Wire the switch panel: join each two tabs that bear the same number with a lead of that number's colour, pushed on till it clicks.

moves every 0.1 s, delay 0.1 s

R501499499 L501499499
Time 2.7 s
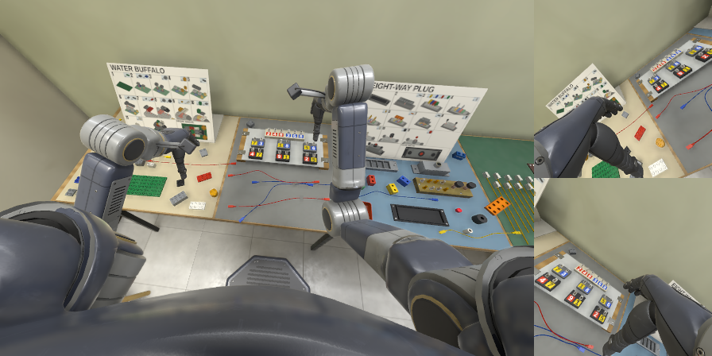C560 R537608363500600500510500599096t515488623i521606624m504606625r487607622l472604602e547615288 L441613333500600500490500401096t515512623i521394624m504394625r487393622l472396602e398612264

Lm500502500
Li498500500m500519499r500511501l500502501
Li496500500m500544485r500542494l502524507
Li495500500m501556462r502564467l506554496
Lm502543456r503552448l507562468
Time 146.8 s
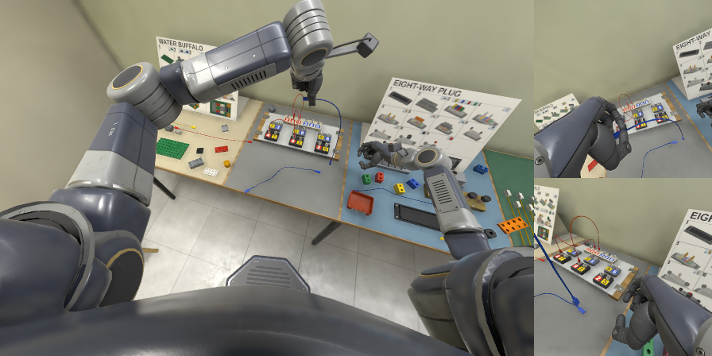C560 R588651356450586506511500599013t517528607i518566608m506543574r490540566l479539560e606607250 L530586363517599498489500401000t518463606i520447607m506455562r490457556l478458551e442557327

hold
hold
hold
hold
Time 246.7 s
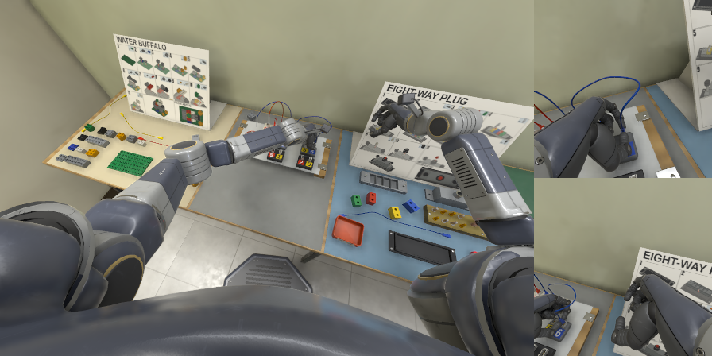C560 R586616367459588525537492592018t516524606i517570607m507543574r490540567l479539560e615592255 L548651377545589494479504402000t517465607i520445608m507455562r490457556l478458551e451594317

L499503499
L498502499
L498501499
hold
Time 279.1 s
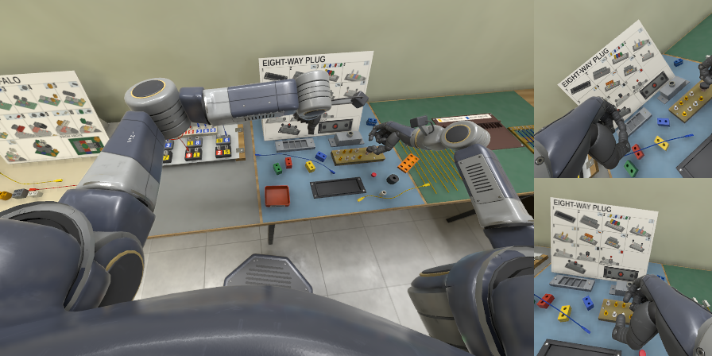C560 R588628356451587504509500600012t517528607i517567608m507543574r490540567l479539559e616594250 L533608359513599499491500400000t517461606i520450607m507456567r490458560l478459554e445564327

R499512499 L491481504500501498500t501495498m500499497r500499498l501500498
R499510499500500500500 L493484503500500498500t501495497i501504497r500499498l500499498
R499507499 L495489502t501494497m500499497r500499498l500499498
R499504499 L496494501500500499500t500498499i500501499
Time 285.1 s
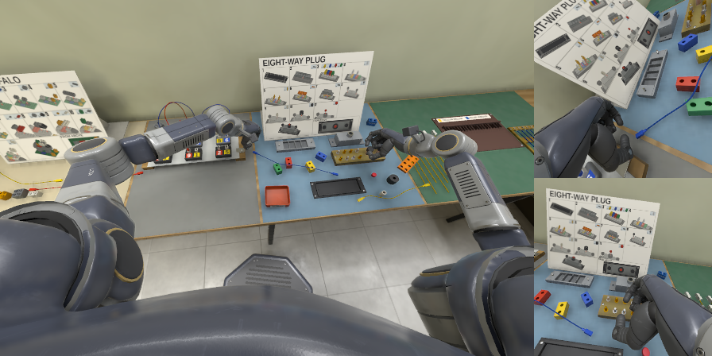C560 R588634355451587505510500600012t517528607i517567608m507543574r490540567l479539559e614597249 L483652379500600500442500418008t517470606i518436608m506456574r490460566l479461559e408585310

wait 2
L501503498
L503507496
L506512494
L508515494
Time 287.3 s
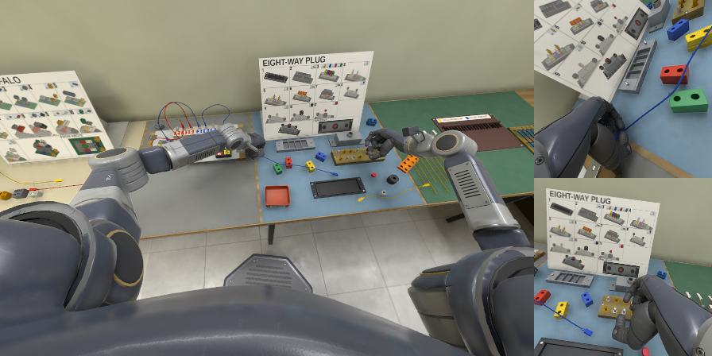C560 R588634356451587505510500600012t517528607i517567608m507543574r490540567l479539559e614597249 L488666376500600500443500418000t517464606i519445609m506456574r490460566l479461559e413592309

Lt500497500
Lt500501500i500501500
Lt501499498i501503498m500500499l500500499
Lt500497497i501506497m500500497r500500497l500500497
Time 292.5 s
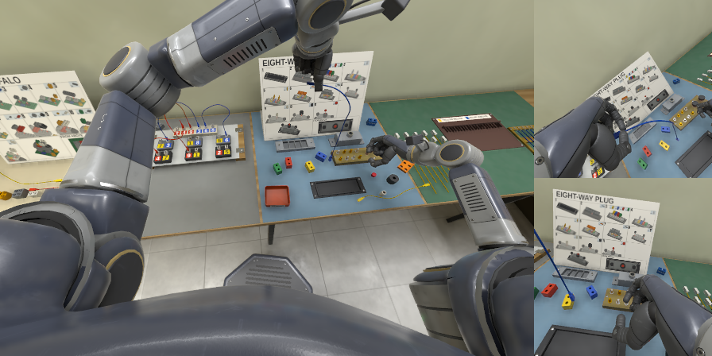C560 R587634348451587505510500600012t517528607i517567608m507543574r490540567l479539559e613598242 L529570354517599498490500401000t518463606i520448608m506455563r490457556l478458551e445550327

hold
hold
hold
hold
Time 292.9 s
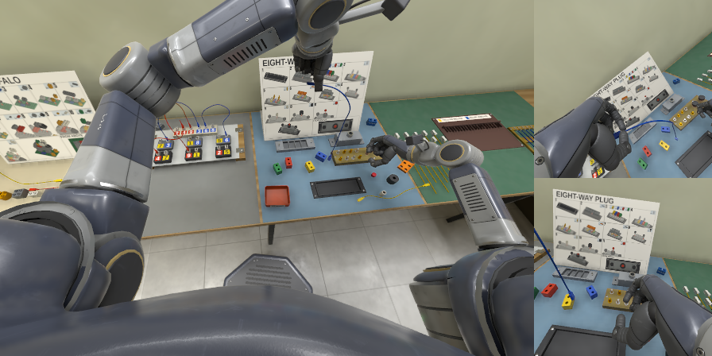C560 R587634348451587505510500600012t517528607i517567608m507543574r490540567l479539559e613598242 L529570354517599498490500401000t518463606i520448608m506455563r490457556l478458551e445550327

hold
hold
hold
hold
R496500501500498500500
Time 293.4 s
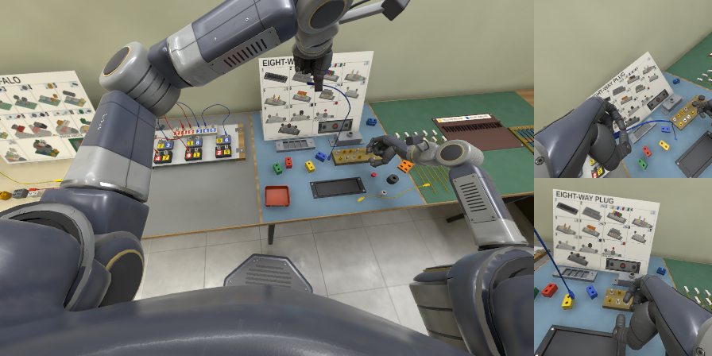C560 R587634348451587505510500600012t517528607i517567608m507543574r490540567l479539559e613598242 L529570354517599498490500401000t518463606i520448608m506455563r490457556l478458551e445550327

R491502503500495500500
R485503505500490499500
R481504507501487499500
R478505508501485499500
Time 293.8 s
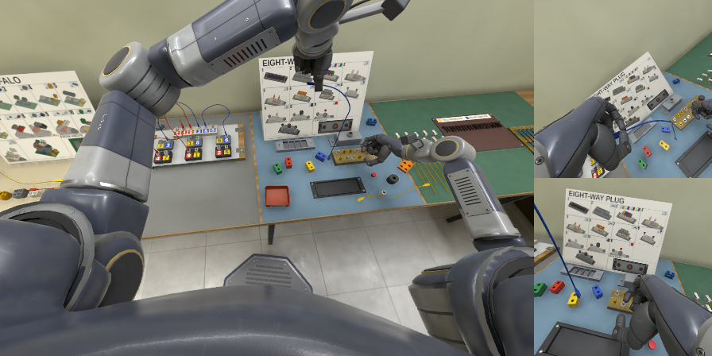C560 R582635350451587498496500600012t517528607i517567608m507543574r490540567l479539559e613598248 L529570354517599498490500401000t518463606i520448608m506455563r490457556l478458551e444550327

R476505508500484499500
R476505508500484499500
R476505508500485499500e497494528
R476505507501485499500
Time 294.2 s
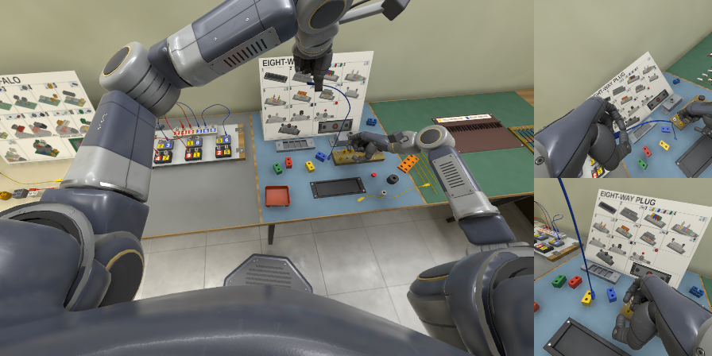C560 R573638353453588488475500597012t517528607i517567608m507543574r490540567l479539559e612598256 L529570354517599498490500401000t518463606i520448608m506455563r490457556l478458551e445550327

R476505506501486499500
R475504501500489499500
R475502496500493499500
R477501492
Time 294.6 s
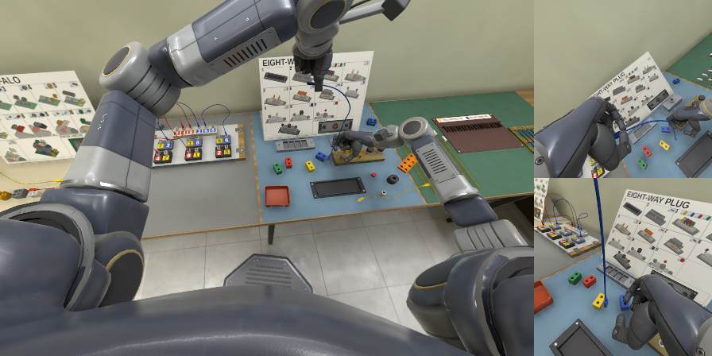C560 R563640355458588480457500590012t517528607i517567608m507543574r490540567l479539559e610597265 L529570354517599498490500401000t518463606i520448608m506455563r490457556l478458551e445550327

R480500491 L499499498
R486500493500500500500e500500498
R492500495
hold
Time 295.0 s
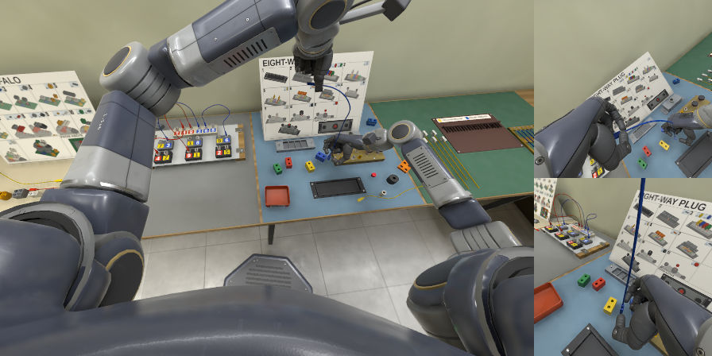C560 R556641352458589479456500590012t517528607i517567608m507543574r490540567l479539559e609598265 L529570354517599498490500401000t518463606i520448608m506455563r490457556l478458551e445550327

hold
hold
R498499499
R497500500501501500500t500504500i500495500
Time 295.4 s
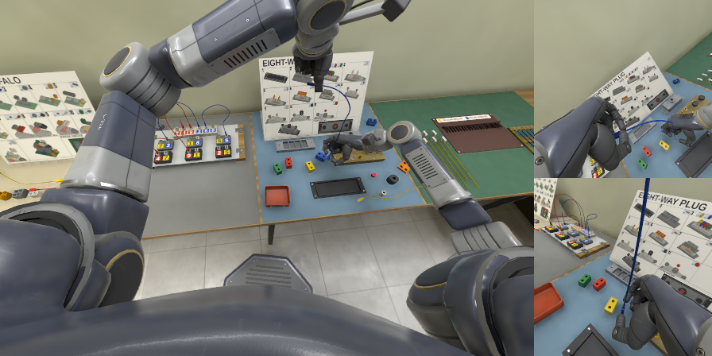C560 R555641352458588479456500590012t517528607i517567608m507543574r490540567l479539559e609598265 L529570354517599498490500401000t518463606i520448608m506455563r490457556l478458551e445550327

Rt500505500
Ri501494500
Ri501494500
Ri501494500
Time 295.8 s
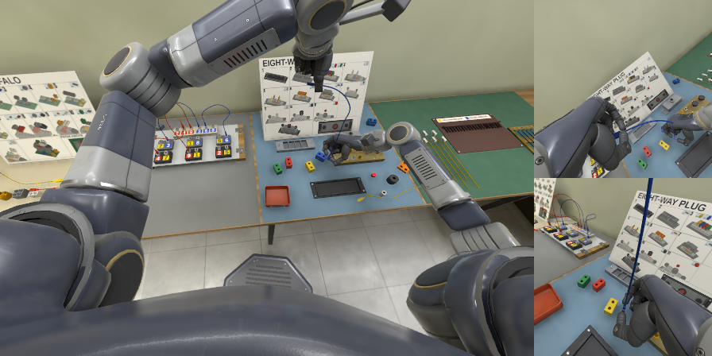C560 R555641352458589480457500590004t517533607i518560608m507543574r490540567l479539559e609599265 L529570354517599498490500401000t518463606i520448608m506455563r490457556l478458551e445550327

Rt500501500i500494500
Rt500502499i500494499
Rt501504499i501494499
Rt501501499i501498498r500500499
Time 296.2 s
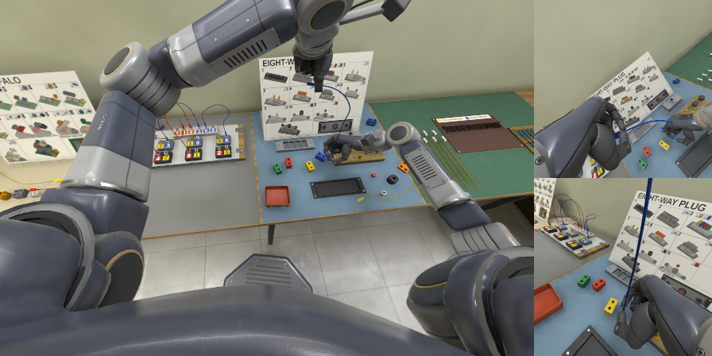C560 R555641352458589480457500590001t517533607i519555609m507543574r490540567l479539559e609599265 L529570354517599498490500401000t518463606i520448608m506455563r490457556l478458551e445550327

Rt501503498i501497497m500500497r500500497l500500498
Rt501504497i501496496
Rt500505498i500495498m500500497r500500497l501500497
Rm500500497r500500497
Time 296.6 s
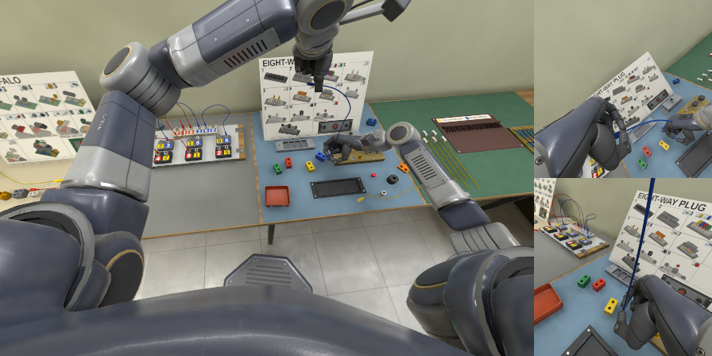C560 R555641352458589480457500590000t518534606i519555608m507543571r490540564l479539557e609599265 L529570354517599498490500401000t518463606i520448608m506455563r490457556l478458551e445550327

Rm500500497r500500497l501501498
Ri501494497m500500497r500500497l500500498
Rt501505497m500500497r500500497l500500498 L499500499500500499500t502494498i501506496
R500496499t501507497i502492496m500500497l500500498 L498503499500500498500t502493497i501507495
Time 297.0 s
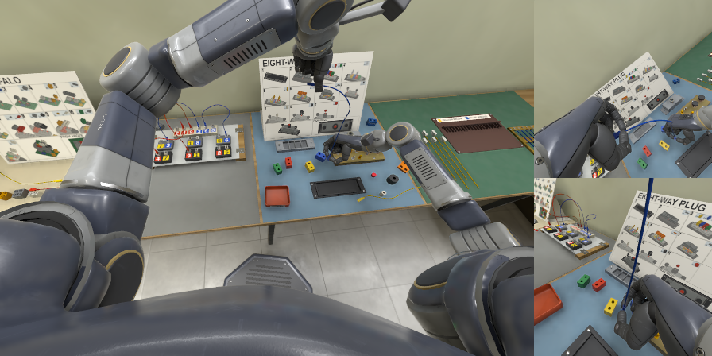C560 R555641352458589480457500590000t517534606i519555609m507543568r490540561l479540555e609599265 L529570354517599498490500401000t518463606i520448608m506455563r490457556l478458551e445550327

R502491498500500499500i502492495m500500497r500501497l500501498 L496506499500500496500
R503485498500500498500m500500497l500501498 L495511499499500494500
R505480498500500497500 L494516500499500492500
R507473498500501497500 L492522500499500489500
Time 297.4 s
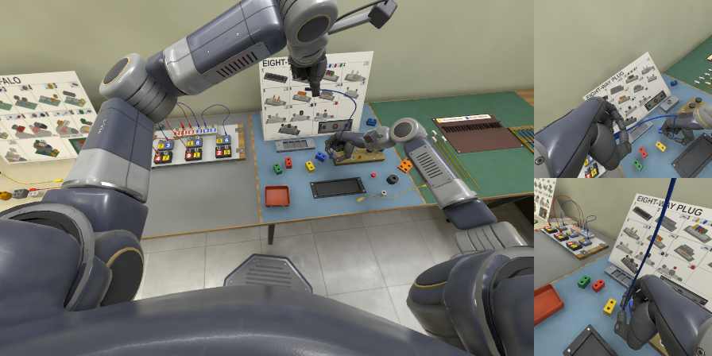C560 R556637352460589480457501590000t518534606i520554609m507543564r490541558l479540552e610597265 L528574354524597497490500401000t518463606i520448608m506455563r490457556l478458551e441554327

R509467498500501496500m500501499r500501499l500501499e512479504 L490527499499500486500
R509462497499500494500e513473506 L490532499499500484500
R509458497499500493500e512470508 L492535499498500483500
R507455498499501492500m500501499r499501499e510468509 L495537499498500484500
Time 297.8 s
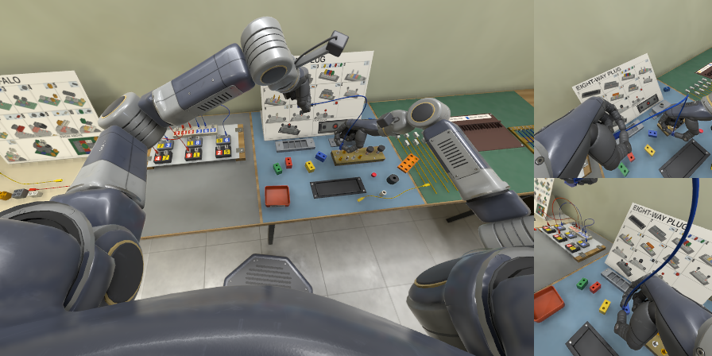C560 R561619351468592480458505591000t518534606i520554609m507544563r490541557l478541551e616585266 L526588354547588495490500401000t518463606i520448608m506455563r490457556l478458551e427575322

R505453497499501491500e509463511 L499539499499500485500
R503452497499501489500 L504541498499500486500
R502451498499501488500 L508542498499500487500
R499453499499501488500 L510539498499499489500e499535476
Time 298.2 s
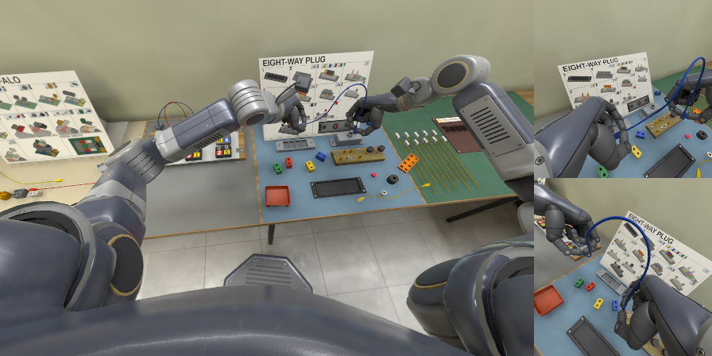C560 R564599350482596479461513591001t518534606i520554609m507545562r490542556l478542551e619568271 L528606354564576493489500401000t518463606i520448608m506455563r490457556l478458551e421596310

R498458498499501488500 L511536498499499491500e502527480
R497465498499501489500 L511530498500500493500
R497471499500501491500e494470511 L509524498500500495500
R498479499500500494500e495478507 L506517498500500497500
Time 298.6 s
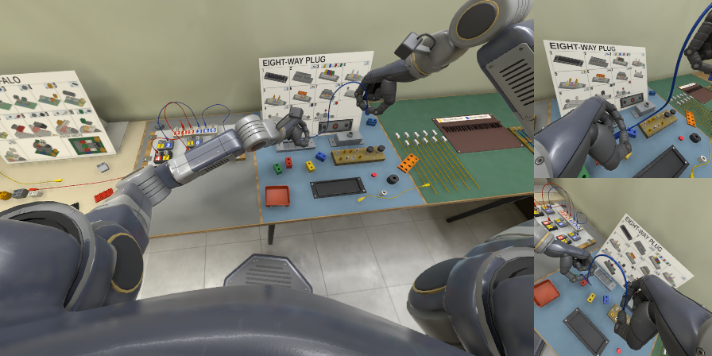C560 R564583350498598478465520592001t518534606i520554609m507545562r490542556l478542551e617552277 L533620353572569492490500401000t518463606i520448608m506455563r490457556l478458551e422606303

R499487498499500496500 L504511499500500498500t501495498i501506497
R499494498 Lt500498499i500502499
R499497500 Lt500501500i500499500
L499499499t500502500i500497500
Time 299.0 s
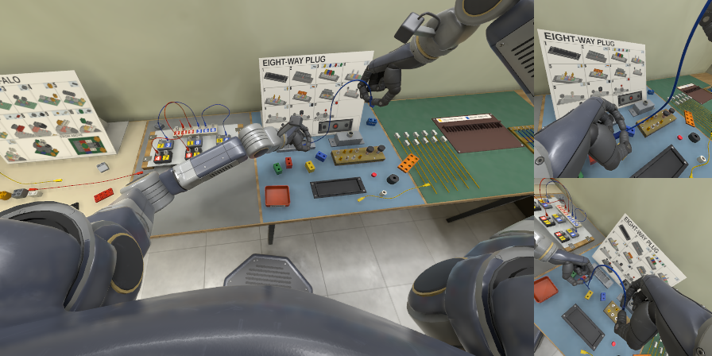C560 R564579350501597477466522592001t518534606i520554609m507545562r490542556l478542551e616548278 L535622353574567492490500401000t518463606i520448608m506455563r490457556l478458551e423608301

Lt500504501i500496500
Lt500507500i499491500m500501502r500501502l500501501
Lt499508500i498488500m500501506r500502504l500502504
Lt499506501m500502507r500503505l501503504
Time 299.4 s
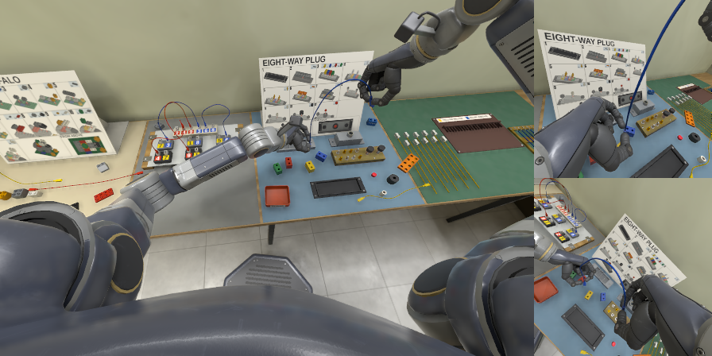C560 R564579350501597477466522592001t518534606i520554609m507545562r490542556l478542551e616548278 L534622353574567492490500401005t518468607i520441608m506456564r490458557l478459551e423608301

Lt499503500m500501507r500501506l501501505
Li499498500m500500505
L499500499m500499504r500500504l500500503
L496500499
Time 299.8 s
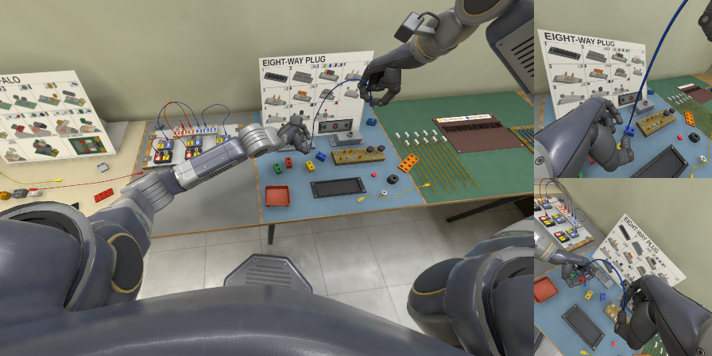C560 R564579350501597477466522592001t518534606i520554609m507545562r490542556l478542551e616548278 L534622353574567492490500401012t517472607i518433608m506457573r490459563l479460557e423608301

L492499500500500502500r500500502l500500502
L487499500501500505500r500500502
L482499500501500507500l501500501
L477499501501500508500e487488504
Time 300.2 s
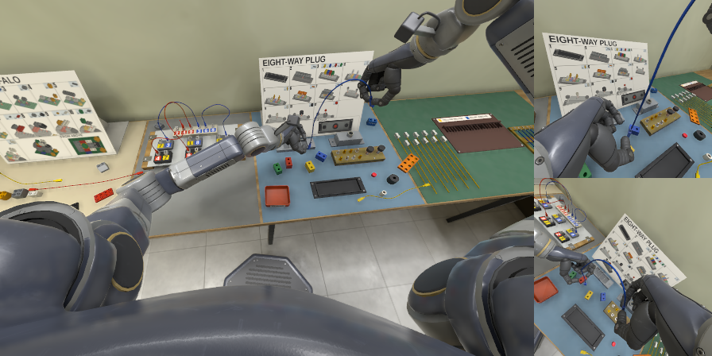C560 R564579350501597477466522592001t518534606i520554609m507545562r490542556l478542551e616548278 L530622354570571493490500401013t517473607i517433608m506456574r490459566l478460559e421607301

L474499501501500510500
L473499501501500510500
L474499501501500510500
L476499502501500509500
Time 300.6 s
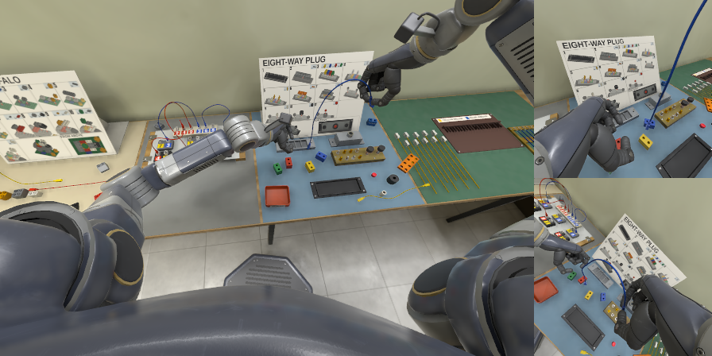C560 R564580350501597477466522592001t518534606i520554609m507545562r490542556l478542551e616548278 L517623355558581495490500400013t517473607i517433608m506456574r490460566l479461559e414602302

L480499501501500508500e490487504
L486499500500500506500e493489504
L491499500500500504500
L496499499
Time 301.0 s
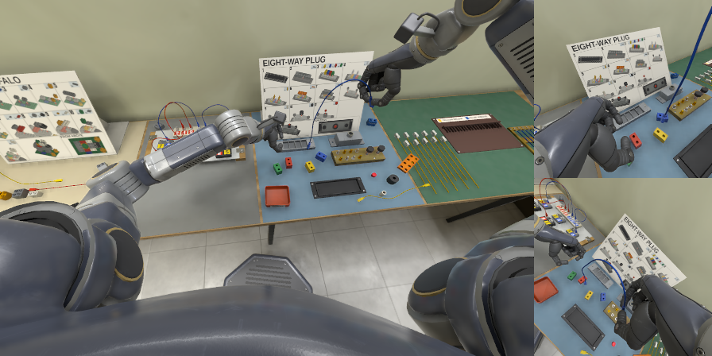C560 R564580350501597477466522592001t518534606i520554609m507545562r490542556l478542551e616549278 L511623356550586495490500400013t517473607i517433608m506456574r490460566l479461559e411598303

L498500499
L499500499
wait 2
Rt502507497r500501500
R500500499
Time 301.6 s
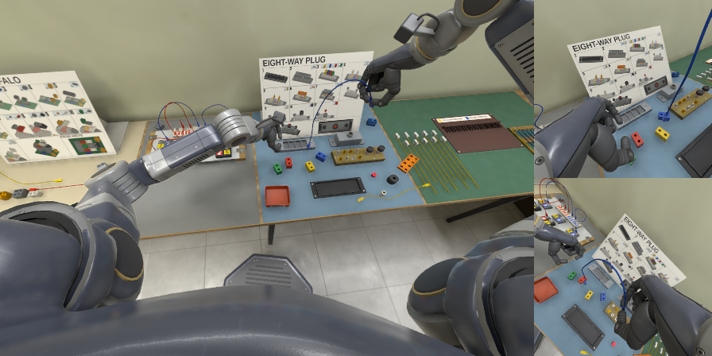C560 R564580350501597477466522592001t518534606i520554609m507545562r490542556l478542551e616549278 L510623356550587495490500400013t517473607i517433608m506456574r490460566l479461559e410598303

R501500498
hold
hold
R499499499
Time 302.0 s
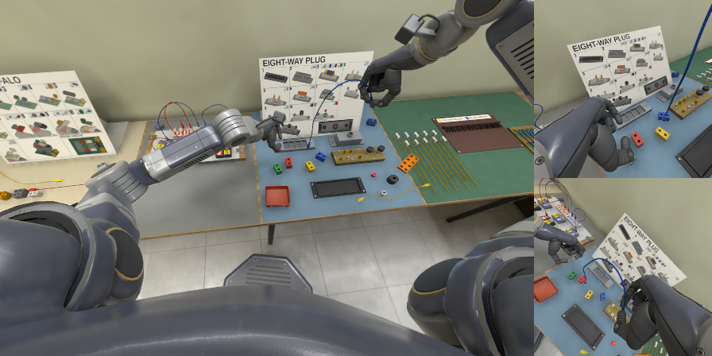C560 R564580350501597477466522592001t518534606i520554608m507545562r490543556l478542551e617549278 L510623356550587495490500400013t517473607i517433608m506456574r490460566l479461559e410598303

hold
L501499500500502500500
L503500501501504500500
L507501502501508500500
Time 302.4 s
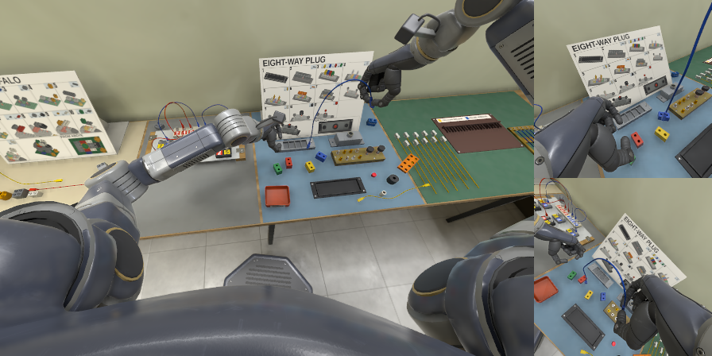C560 R564580350501597477466522592001t518534606i520554608m507545562r490543556l478542551e617549278 L511623356550587494488500401013t517473607i517433608m506456574r490460566l479461559e411598303

L511502503501513500500
L514502505502516500500
L515502505502518499500
L516502505502518499500e508486514
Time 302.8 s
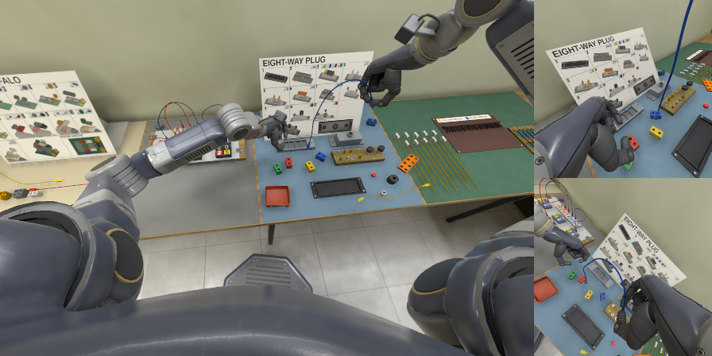C560 R564580350501597477466522592001t518534606i520554608m507545562r490543556l478542551e617549278 L516624358547587486468502405013t517473607i517433608m506456574r490460566l479461559e412593308

L516502506502518500500
L516502505502518500500
L516501505502517499500
L517501501502515499500
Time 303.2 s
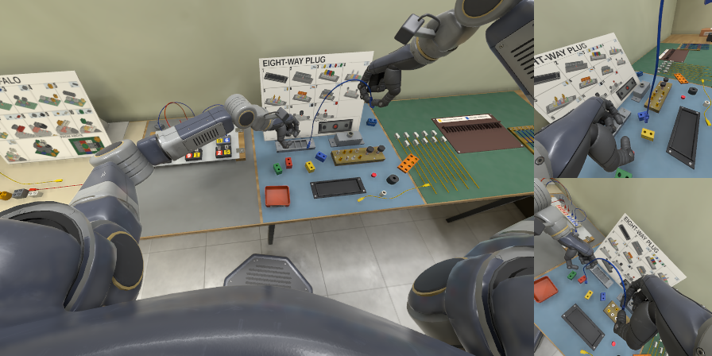C560 R564580350501597477466522592001t518534606i520554608m507545562r490543556l478542551e617549278 L522625360543587477447504416013t517473607i517433608m506456574r490460566l479461559e416590312

L519501495502512499500
L519501490501508500500e515499507
L517501486500504500500e511498505
L514500486e507499503
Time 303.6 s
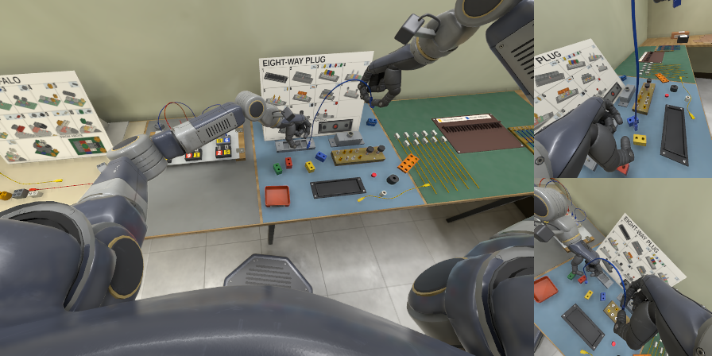C560 R564580350501597477466522592001t518534606i520554608m507545562r490543556l478542551e617548278 L531626358539587471432506427013t517473607i517433608m506456574r490460566l479461559e425588316

L509500490
L504499494
hold
hold
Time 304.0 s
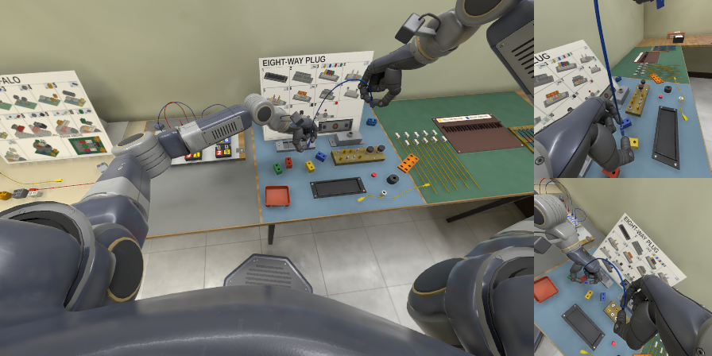C560 R564580350501597477466522592001t518534606i520554608m507545562r490543556l478542551e616549278 L535626354539587470431506428013t517473607i517433608m506456574r490460566l479461559e426588317

hold
L499500501502500499500
L500501502502500498500t500496500i500505500
Lt500495500
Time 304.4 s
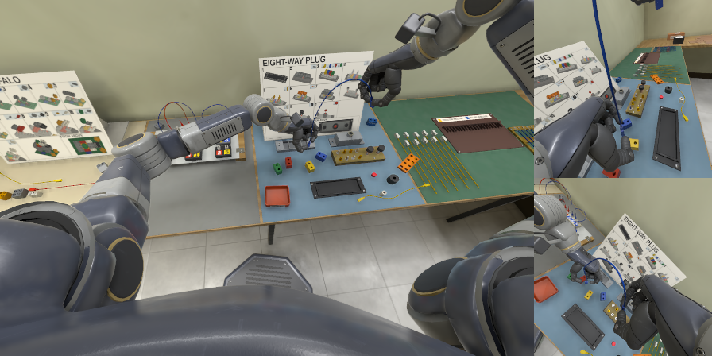C560 R564580350501597477466522592001t518534606i520554608m507545562r490543556l478542551e617549278 L535626355540587472431508428012t517472607i517434608m506456574r490460566l479461559e426589316

Li500506500
Li501506500
Lt500499500i501506500
Lt500499500i501506500
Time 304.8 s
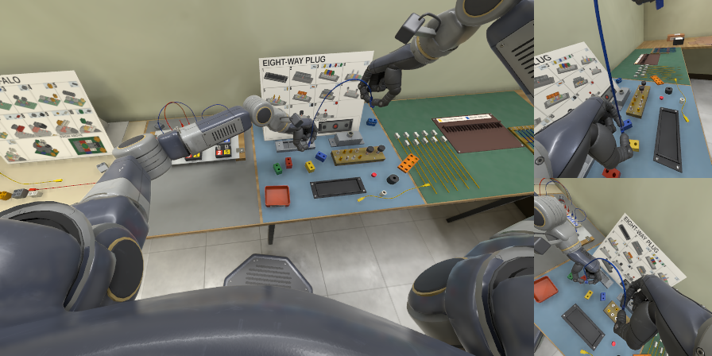C560 R564580350501597477466522592001t518534606i520554608m507545562r490543556l478542551e617549278 L535626355540587472431508428003t517467607i518441609m506456574r490460566l479461559e426589316

Lt500498500i500506500
Lt500496500i500506499
Lt500500499i500502498
Lt501497498i501503497m500500498r500500498l500500499
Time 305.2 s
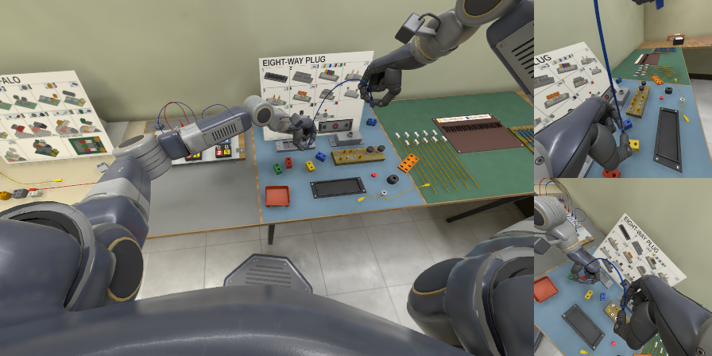C560 R564580350501597477466522592001t518534606i520554608m507545562r490543556l478542551e617549278 L535626355540587472431508428001t517467607i519445609m506456574r490460566l479461559e426589316

Lt501496497i501504496m500500497r500500497l500500497
Lm500500497
Lt500495498i501505498m500500497r500500497
Lt500496498m500500497r500500497l501499498
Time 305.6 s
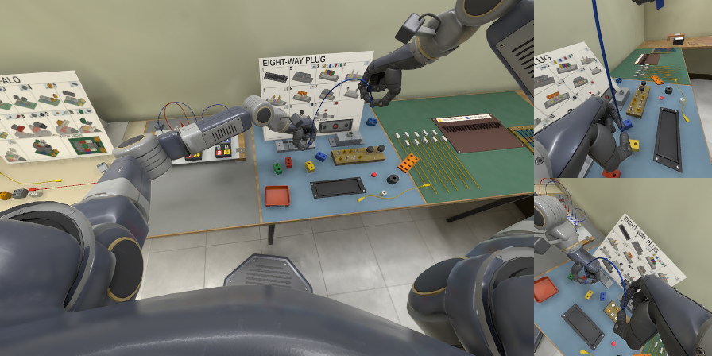C560 R564580350501597477466522592001t518534606i520554608m507545562r490543556l478542551e617549278 L535626355540587472431508428000t518466606i519445608m506456571r490460563l479461557e426589316

Lm500500497l501499498
Lm500500497r500500497l501499498
R498499500 L498499500m500500497r500500497l500500498
R495501502501501501500 L494498502501498500500
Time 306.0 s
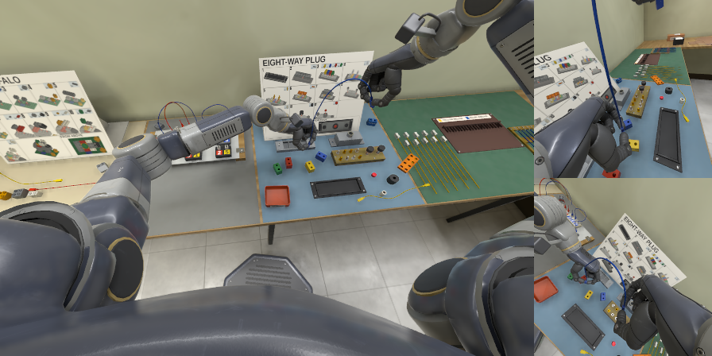C560 R564580350501597477466522592001t518534606i520554608m507545562r490543556l478542551e616549278 L535626355540587472431508428000t518466606i519445609m506456567r490460560l479460554e426589316

R490504506502502502500 L489497505501497500500i501506497m500500497r500499497l500500498
R482507512503504503500 L480495510500495500500
R475510518503506504500 L472493515500492500500
R469513523504507506500 L464491518500490500500m500499498r499499499l500499499e478496492
